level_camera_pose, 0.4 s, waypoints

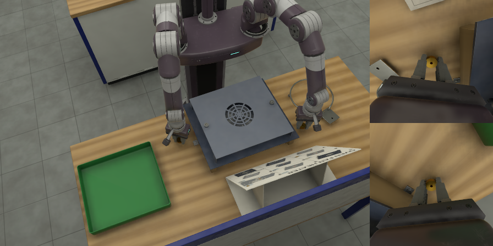R -111 1253 655, 0 100 1, -95 -1 32, 25. L 433 1254 706, -1 100 1, -100 -1 10, 26. Base. Camera 1277, -6 86 51, 100 7 0
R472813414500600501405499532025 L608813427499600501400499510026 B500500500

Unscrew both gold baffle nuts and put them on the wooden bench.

R472816414500600501405499533000 L608816427500600500400500510000
